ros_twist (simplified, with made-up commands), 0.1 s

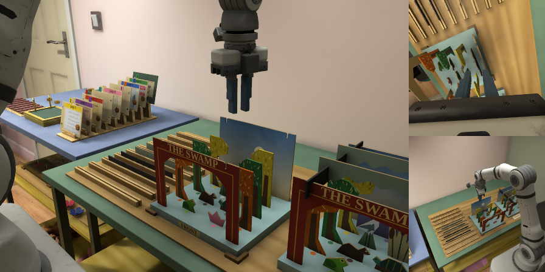R 587 38 215, 1 0 -100, 97 -26 1, 21. Base. Camera 21 -421 411, 67 66 -34, 70 -71 -1

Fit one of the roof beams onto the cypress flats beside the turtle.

twist: {linear: {x: -0.072, y: 0.187, z: -0.089}, angular: {x: 0.02, y: -0.03, z: -1.80}}
gripper: {position: 0.021}
cmd_vel: {linear: {x: 0.000, y: 0.000}, angular: {z: 0.00}}
